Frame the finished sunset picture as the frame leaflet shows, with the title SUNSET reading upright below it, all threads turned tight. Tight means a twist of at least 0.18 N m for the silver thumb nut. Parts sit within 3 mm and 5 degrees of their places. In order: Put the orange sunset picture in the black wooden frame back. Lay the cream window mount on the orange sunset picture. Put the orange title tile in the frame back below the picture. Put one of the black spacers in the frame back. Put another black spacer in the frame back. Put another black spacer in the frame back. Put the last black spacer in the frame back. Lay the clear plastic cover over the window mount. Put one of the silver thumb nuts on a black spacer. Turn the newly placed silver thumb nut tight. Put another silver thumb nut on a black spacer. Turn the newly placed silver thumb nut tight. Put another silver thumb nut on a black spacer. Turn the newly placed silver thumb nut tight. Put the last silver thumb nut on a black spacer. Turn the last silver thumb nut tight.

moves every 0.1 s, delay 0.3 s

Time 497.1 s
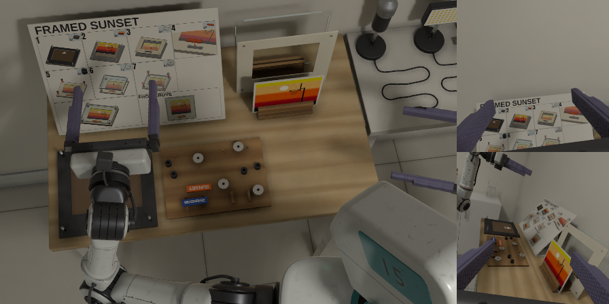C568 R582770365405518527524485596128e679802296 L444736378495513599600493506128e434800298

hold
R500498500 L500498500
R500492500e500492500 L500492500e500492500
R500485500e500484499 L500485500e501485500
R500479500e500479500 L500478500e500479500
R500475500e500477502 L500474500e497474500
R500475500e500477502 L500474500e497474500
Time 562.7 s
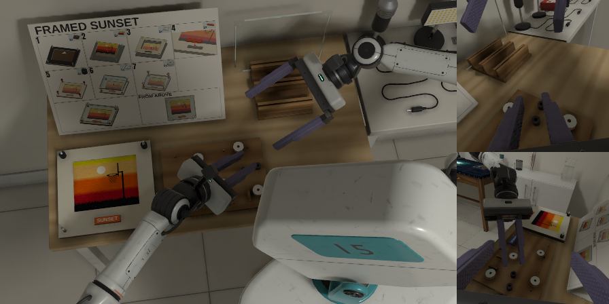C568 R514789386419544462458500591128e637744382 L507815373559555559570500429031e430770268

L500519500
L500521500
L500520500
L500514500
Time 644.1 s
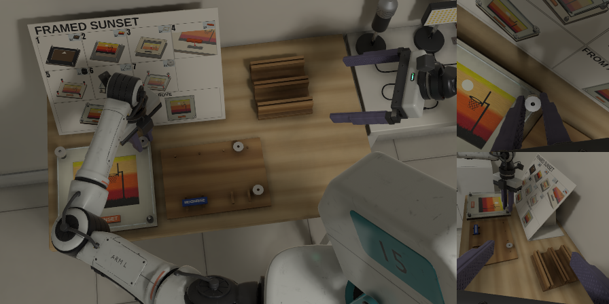C568 R554767394419554522526500596128e663740328 L444824387500600500578500563025e428759314

L499501499499553500500
L499501499499553500500
L499501499500553500500
L499501499500553500500
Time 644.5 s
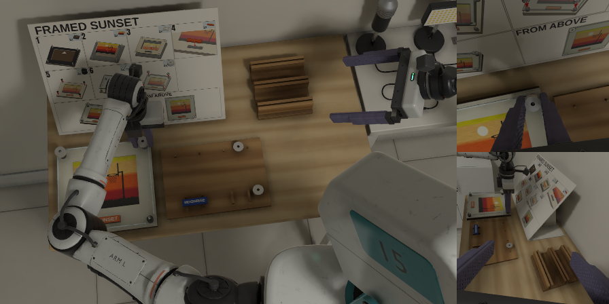C568 R554767394419554522526500597128e663740328 L444824387500600500599500487025e428757314

L499501499500553500500
L499501499500553501500
L499501499500553501500
L499501499499553500500
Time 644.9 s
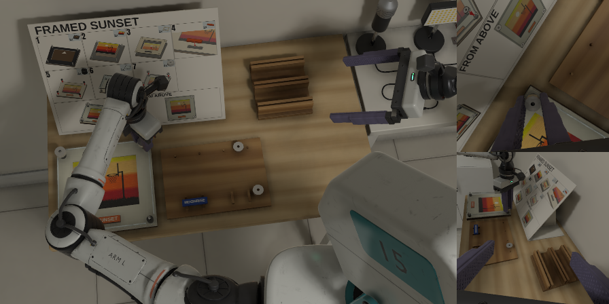C568 R554767394419554522526500596128e663740328 L444824387500600500560500420025e427755314

L499501499499553500500
L499501500500554501500
L499501500500554501500
L499500500500553500500
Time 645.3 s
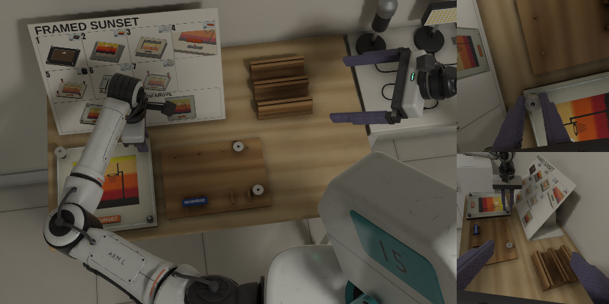C568 R554767394419554522526500596128e663740328 L444824387500600500485500401025e427754314

L499500499500553500500
L499500500500553500500
L499500500500549500510
L499500500500531501507
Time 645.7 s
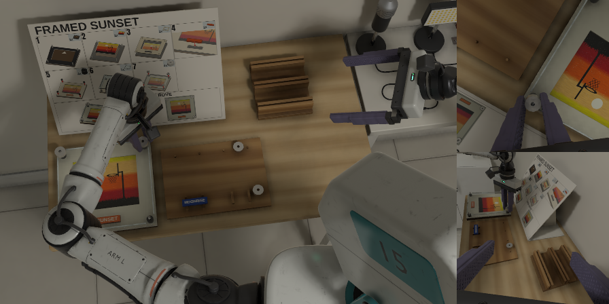C568 R554767394419554522526500596128e663740328 L444824387500600500418500442025e426753314

L499500500500507501500
L499500500500479500500
L501500500500458500500
L501500500500449500500
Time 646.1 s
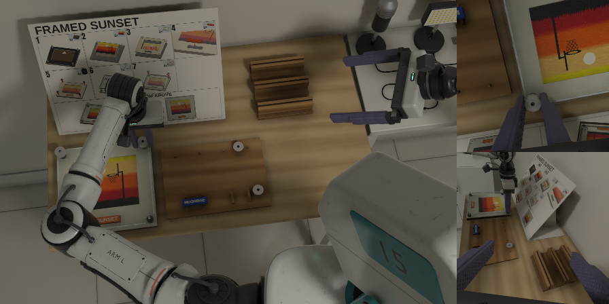C568 R554767394419554522526500597128e663740328 L444824387500600500400500495028e426752314

L501500500500448500500
L500500500500448500500
L500500500500448500500
L500500500500448500500
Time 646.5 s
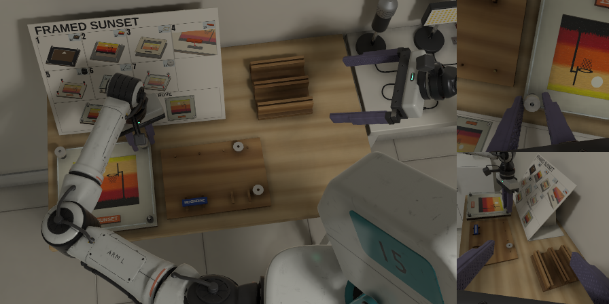C568 R554767394419554522526500597128e663740328 L444824387500600500421500439032e426753314

L500500501500448500500
L500500500500448500500
L500500500500448500500
L500500500501448500500
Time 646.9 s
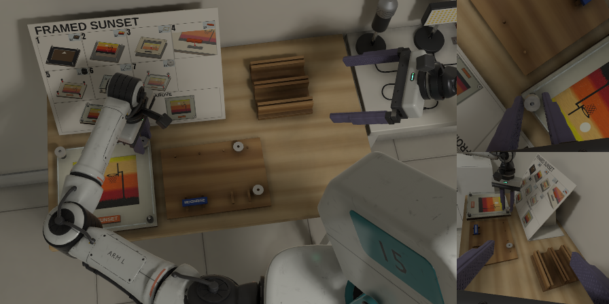C568 R554767394419554522526500597128e663740328 L444824387500600500487500401032e427754315

L500500500500448500500
L500500500500447500500
L501500500500447500500
L501500500500448500500
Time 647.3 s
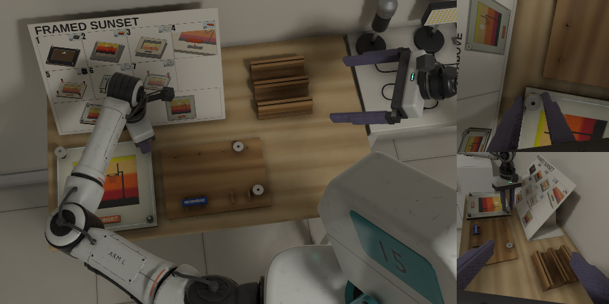C568 R554767394419554522526500597128e663740328 L444824387500600500561500421032e427756314

L500500500500448500500
L500501500500448500500
L500500500500448501500
L500500500500448501500
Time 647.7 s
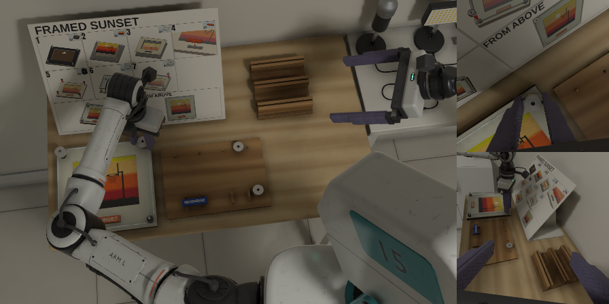C568 R554767394419554522526500597128e663740328 L444824387500600500599500488032e428757314

L500500500500448500500
L500500500500448500500e503508499
L500500500500448500500
L500500500500448500500
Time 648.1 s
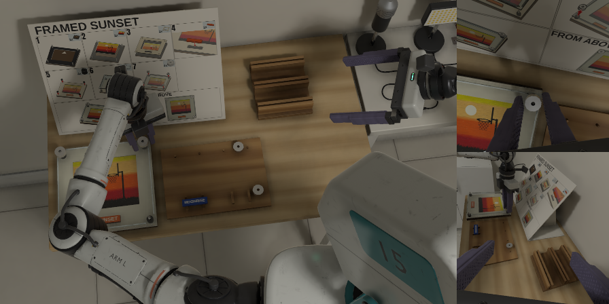C568 R554767394419554522526500597128e663740328 L444824387500600500579500561032e428759314

L499500500500448500500
L500500500500448500500
L500500500500448501500
L500500500500448500500
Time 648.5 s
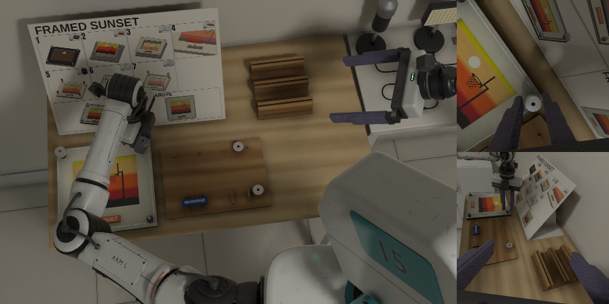C568 R554767394419554522526500597128e663740328 L444824387500600500513500599032e429762314

L500500500500451500500
L500500500499469500500
hold
L500500500500499500500
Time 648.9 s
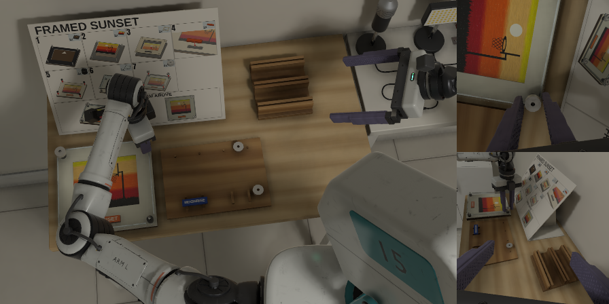C568 R554767394419554522526500597128e663740328 L444824387500600500439500579032e431764314

L500500500
L500500500500500500488
L500500500500501500500
L500500500500505500500
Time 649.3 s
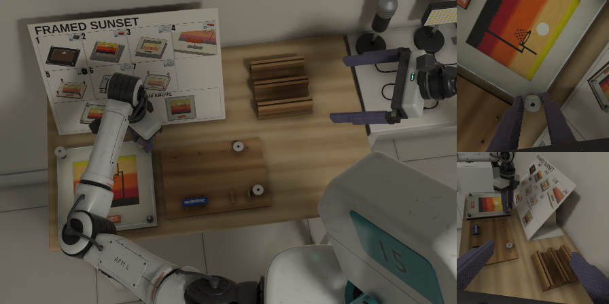C568 R554767394419554522526500597128e663740328 L444824387500600500426500567032e431764314

L500500500500522500500
L500500500500541500500
L500500500500551500500
L500500500500552500500
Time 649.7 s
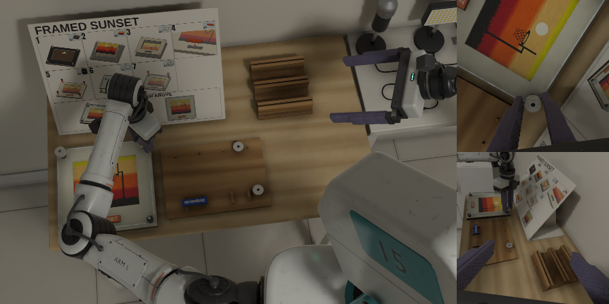C568 R554767394419554522526500597128e663740328 L444824387500600500431500572027e431764314

L500500500500552500500
L500500500500552500500
L500500499500552500500
L500500499500552500500
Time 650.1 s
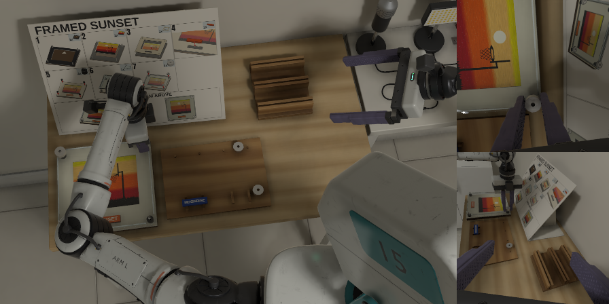C568 R554767394419554522526500596128e663740328 L444824387500600500498500600025e429761314

L500500499500553500500
L500500499500553500500
L500500499499552500500
L500500499499552500500
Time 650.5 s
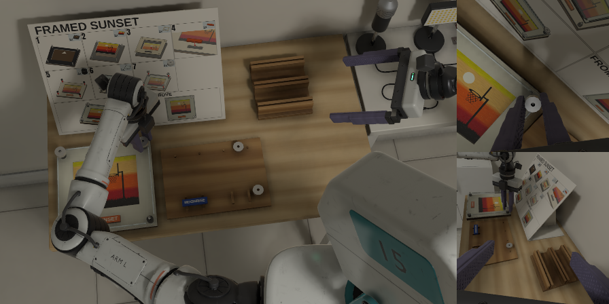C568 R554767394419554522526500596128e663740328 L444824388500600500569500572025e428759314

L500500499500552500500
L499500499500552500500
L499500499499552500500
L499500499499552500500
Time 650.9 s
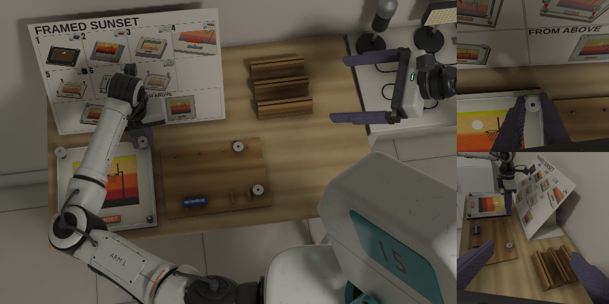C568 R554767394419554522526500596128e663740328 L444824388500600500600500502025e428757314

L499500499500552500500
L499500499500552500500
L499499499500552500500
L499499499500552500500
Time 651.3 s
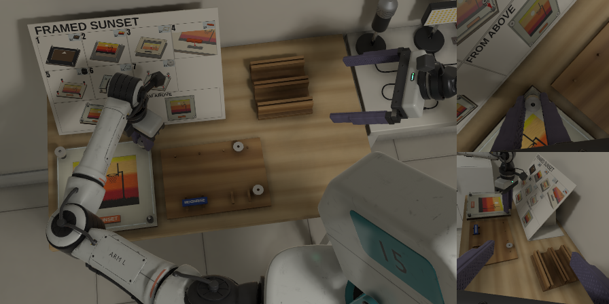C568 R554767394419554522526500596128e663740328 L444824388500600500572500431025e427756314

L498499499500552501500
L498499499500552501500
L498499500500552501500
L499499500500552500500
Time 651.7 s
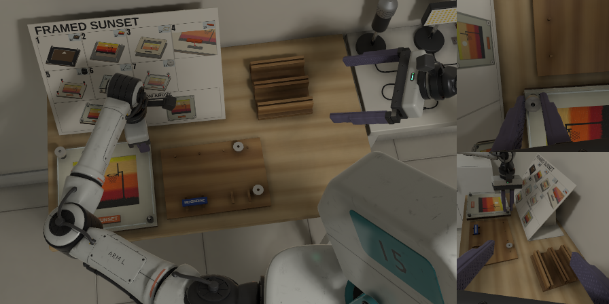C568 R554767394419554522526500596128e663740328 L444824387501600500502500400025e427754314

L499499500500552500500
L499499500500553501500
L499499500500553501500
L499499500500548500510
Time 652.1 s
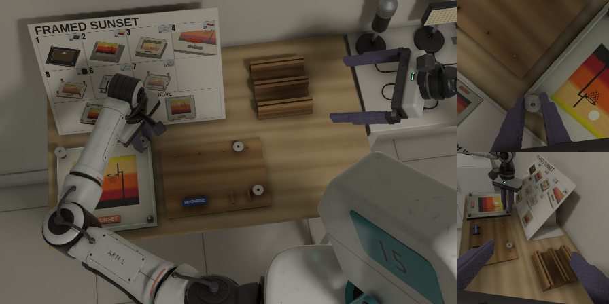C568 R554767394419554522526500597128e663740328 L444824387500600500431500428025e426753314

L499499500500530500507
L499499500500507501500
L500499500500479501500
L501500500500458500500
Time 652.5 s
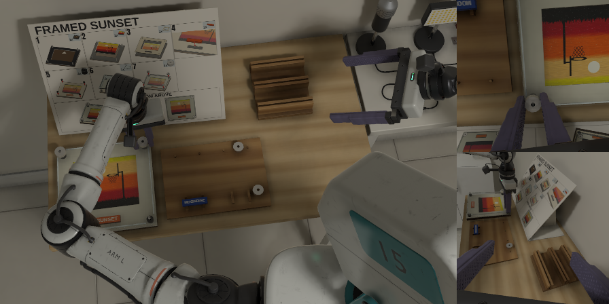C568 R554767394419554522526500597128e663740328 L444824387500600500400500492025e426752314

L501501500500449500500
L500500500500448500500
L500500500500448500500
L500500500500448500500
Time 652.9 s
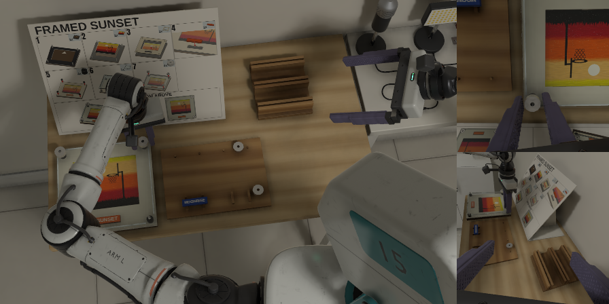C568 R554767394419554522526500597128e663740328 L444824387500600500411500455032e426753314

L500501500500448500500
L500500500500448500500
L500500500501448500500
L500500500500448500500
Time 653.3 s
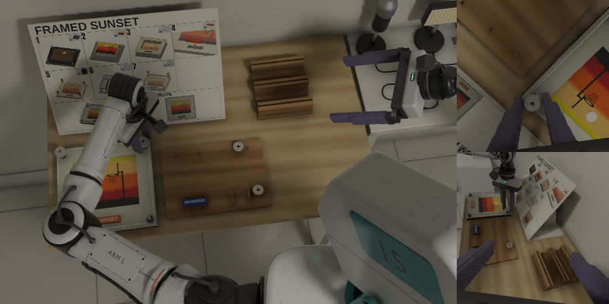C568 R554767394419554522526500597128e663740328 L444824387500600500468499405032e427754315

L500500500500447500500
L500500500500447500500
L500500500500448500500
L500500500500448500500
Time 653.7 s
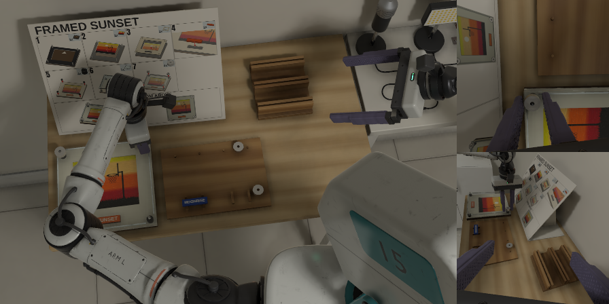C568 R554767394419554522526500597128e663740328 L444824387500600500544500410032e427755314

L501500500500448500500
L500500500501448500500
L500500500500448501500
L500500500500448500500e503507500
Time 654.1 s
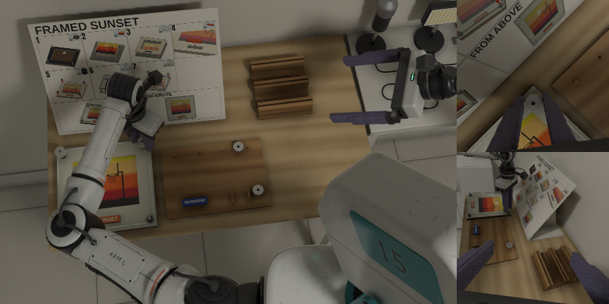C568 R554767394419554522526500597128e663740328 L444824387500600499595500469032e428757314

L500500500500448500500
L499500500500448500500
L500500500500448500500
L500500500500448500500
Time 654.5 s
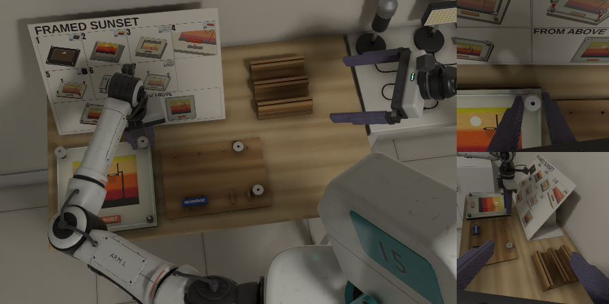C568 R554767394419554522526500597128e663740328 L444824387500600500589500545032e428759314

L500500500500448500500
L500500500500448500500
L500500500499448500500
L500500500499448500500
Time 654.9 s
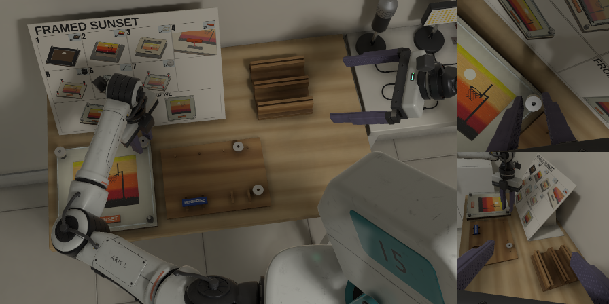C568 R554767394419554522526500597128e663740328 L444824387500600500532500595032e429761314

L501501500500448501500
L501500500500451501500
L500500500500469500500
hold
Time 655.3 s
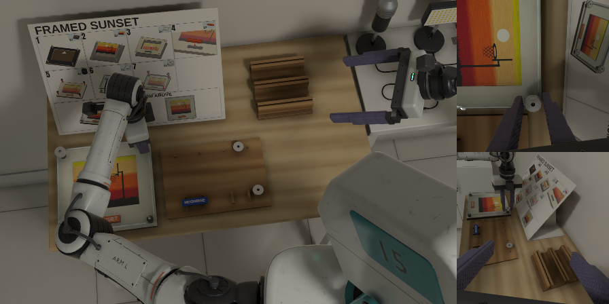C568 R554767394419554522526500596128e663740328 L444824387500600500455500590032e430763314

hold
hold
L500500500500501500488
L500500500500504500500
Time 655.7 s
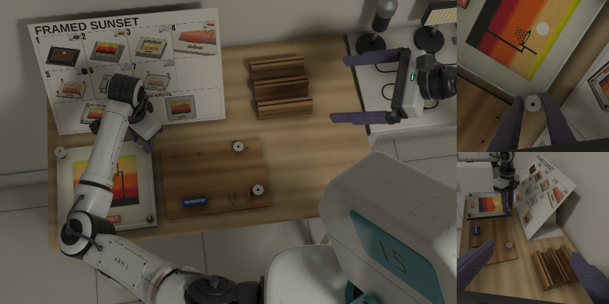C568 R554767394419554522526500597128e663740328 L444824387500600500426500567032e431764314

L500500500500522500500
L500500500500542500500
L500500500500551500500
L500499500500552500500
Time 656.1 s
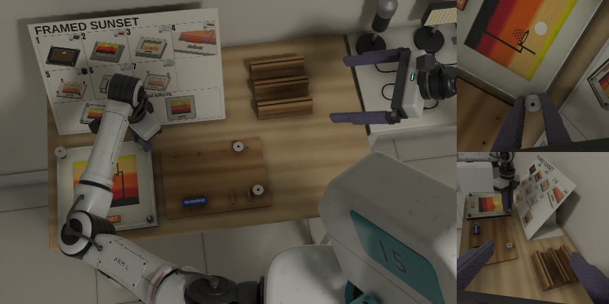C568 R554767394419554522526500597128e663740328 L444824387500600500436500577025e430763314

L500499500500552500500
L500499499500552500500
L500499499500552500500
L500499499500552500500
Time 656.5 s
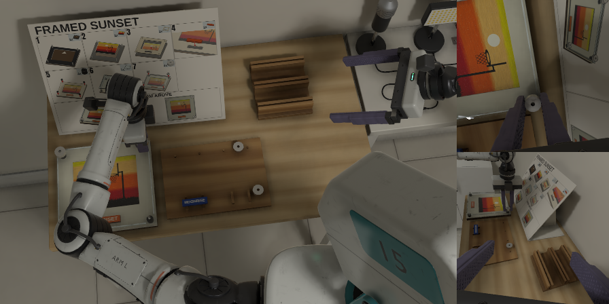C568 R554767394419554522526500596128e663740328 L444824387500600500508500600025e429761314

L500499500500552500500
L500499500500553500500
L499499500500553500500
L499499499500552500500
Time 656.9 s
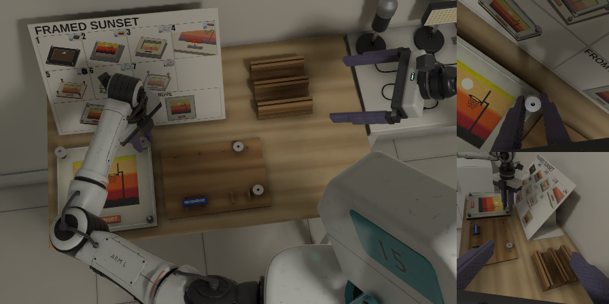C568 R554767394419554522526500596128e663740328 L444824387500600500576500565025e428759314

L499499499500552500500
L499499499500552500500
L499499499500552500500
L499499500500552500500
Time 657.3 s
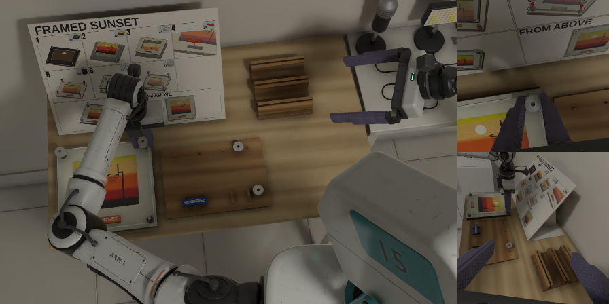C568 R554767394419554522526500596128e663740328 L444824387500600500600500492025e428757314

L499499500500552500500
L499499500500552500500
L499499499500552500500
L499499499500552500500
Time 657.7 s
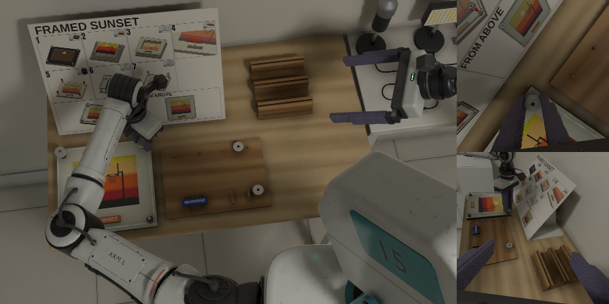C568 R554767394419554522526500597128e663740328 L444824387500600500565500424025e427755314

L499499499500552501500
L499499500500552501500
L499499500500552500500
L499499500500552500500
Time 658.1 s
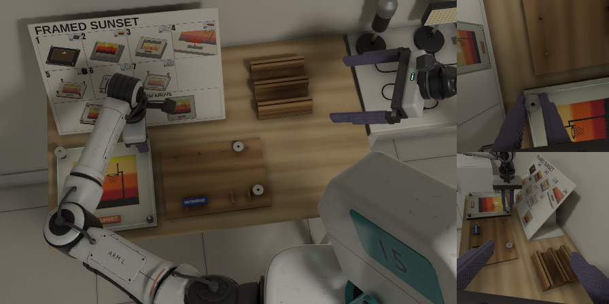C568 R554767394419554522526500596128e663740328 L444824387500600500492500400025e427754314

L500499499500553500500
L500499499500553500500
L500499500500552500500
L500499500500548500510
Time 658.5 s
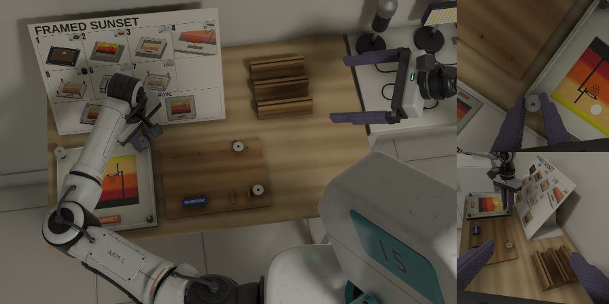C568 R554767394419554522526500596128e663740328 L444824387500600500424500435025e426753314

L500499500500530500507
L500499500500507500500
L500499500500479500500
L500499500500458500500
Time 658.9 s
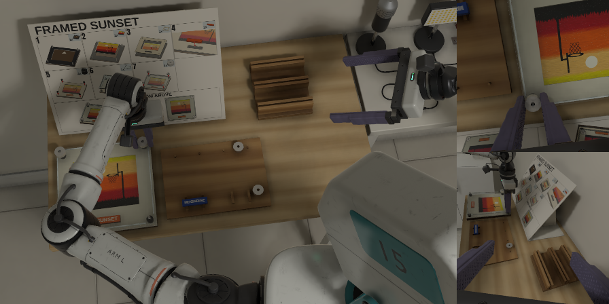C568 R554767394419554522526500597128e663740328 L444825387500600500400500494025e426752315

L501500500500449500500
L501500500500448500500
L500500499500448500500
L500500499500448500500
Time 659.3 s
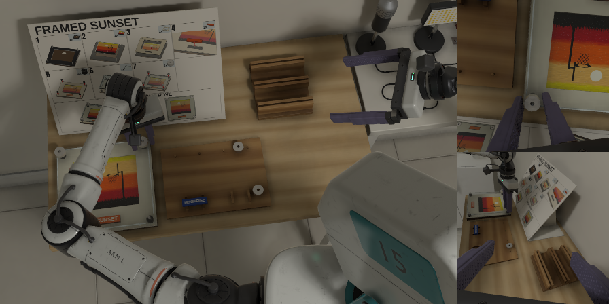C568 R554767394419554522526500597128e663740328 L444824387500600500416500447032e426753314

L500500500500448500500
L500500500500448500500
L500500500500448500500
L500501500500448500500
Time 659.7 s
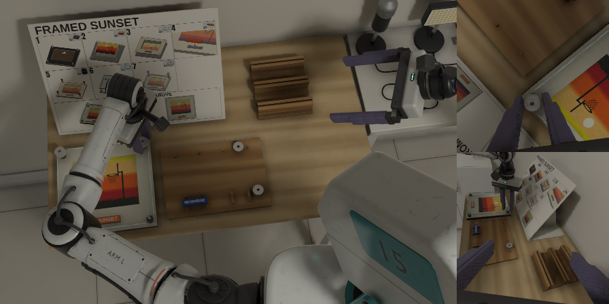C568 R554767394419554522526500597128e663740328 L444824387500600500478500403032e427754314

L500501500500448500500
L500500500500448500500
L500500500500448500500
L500500500500448500500
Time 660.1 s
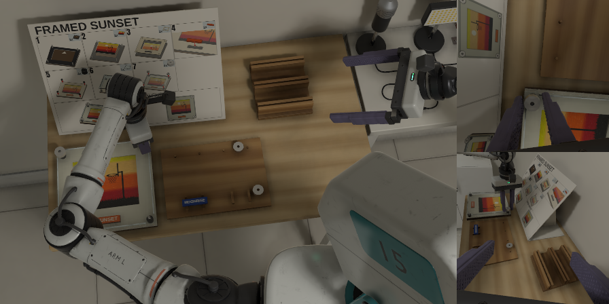C568 R554767394419554522526500597128e663740328 L444824387500600500553500415032e427755314

L500500500500448500500
L500500500500447500500
L500500500500447500500e502507500
L500500500500448500500
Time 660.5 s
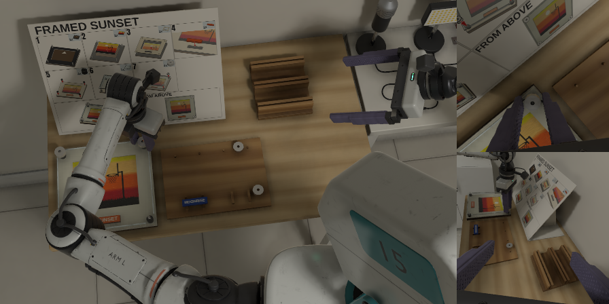C568 R554767394419554522526500597128e663740328 L444824387500600500597500477032e427756314

L500500500500448501500
L500500500500448501500
L500500500500448500500
L500500500500448500500
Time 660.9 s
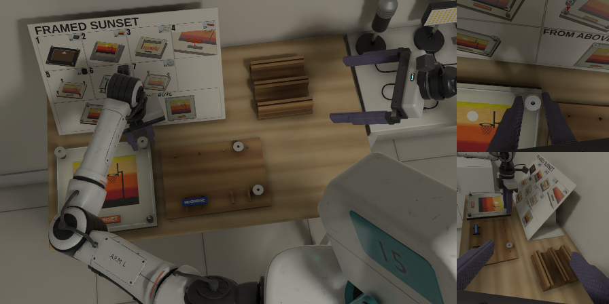C568 R554767394419554522526500596128e663741328 L444824387500600500585500553032e428759314

L500500500500448500500
L500500500500448500500
L500500500500448500500
L500500500500448500500
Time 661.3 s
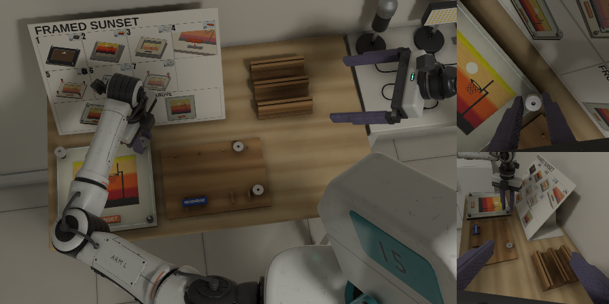C568 R554767394419554522526500597128e663741328 L444824387500600500522500598032e429761314

L500500500500448500500
L500500500500451500500
L500500500500470500500
L500500500499489500500
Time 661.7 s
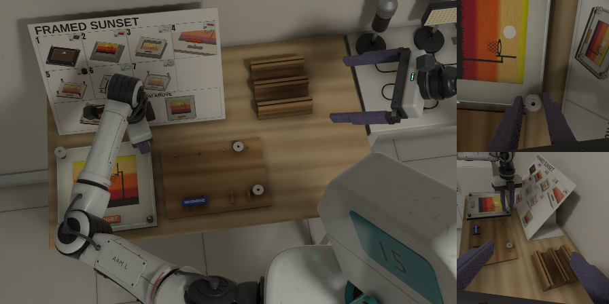C568 R554767394419554522526500597128e663741328 L444824387500600500447500585032e430763314

hold
hold
L500500500500501500483
L500500500500505500500
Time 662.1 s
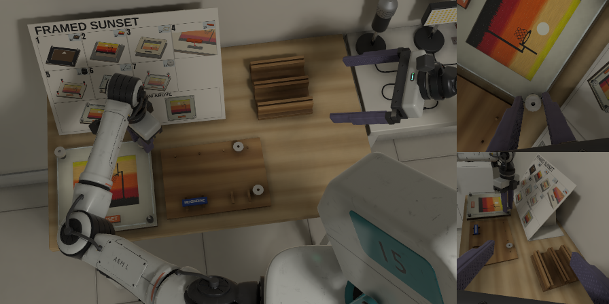C568 R554767394419554522526500596128e663741328 L444824387500600500426500567032e431764314

L500500500500524500500
L500500500500543500500
L500500500501552500500
L500500500500554500500
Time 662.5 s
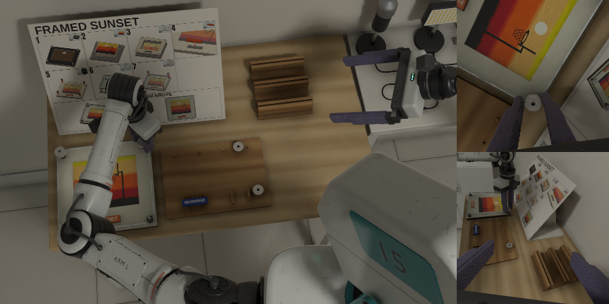C568 R554767394419554522526500597128e663741328 L444824387500600499437500578031e430763314

L500500500500554500500
L500500500500554500500
L500500499500555500500
L500500499500555500500
